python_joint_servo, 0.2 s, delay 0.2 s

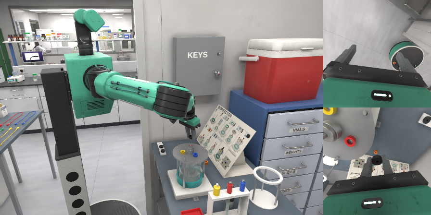R joints 94 72 -114 124 -110 64 -135, 483 -349 217, 20 3 -98, -19 98 0, 26. L joints 6 63 -7 86 64 -88 0, 482 627 130, 0 0 -100, 0 -100 0, 110. Torso joints 827. Base. Camera -71 -1137 736, 41 84 -35, 90 -44 -2
right.servo_j([1.640, 1.259, -1.996, 2.158, -1.915, 1.114, -2.354])
right.gripper.move(0.026)
left.servo_j([0.111, 1.107, -0.121, 1.504, 1.113, -1.543, -0.007])
left.gripper.move(0.110)
torso.move(0.827)
base.move(0.000, 0.000, 0.000)

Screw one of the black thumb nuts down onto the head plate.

right.servo_j([1.678, 1.431, -1.932, 2.077, -1.838, 1.177, -2.426])
right.gripper.move(0.000)
left.servo_j([0.114, 1.106, -0.123, 1.502, 1.111, -1.544, -0.007])
